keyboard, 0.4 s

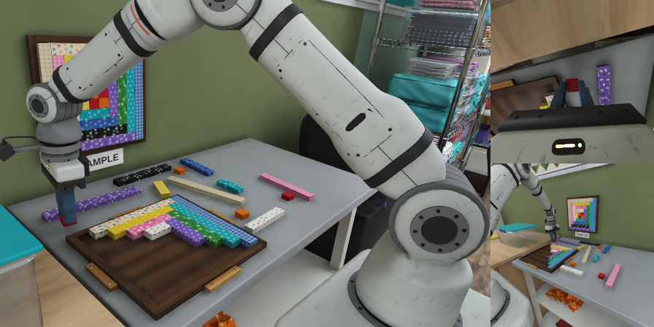R -317 393 634, 0 100 0, -65 0 76, 24. Base. Camera 434, 4 37 93, 100 -9 0

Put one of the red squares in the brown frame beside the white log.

> d90 r21 s3 q4 x5
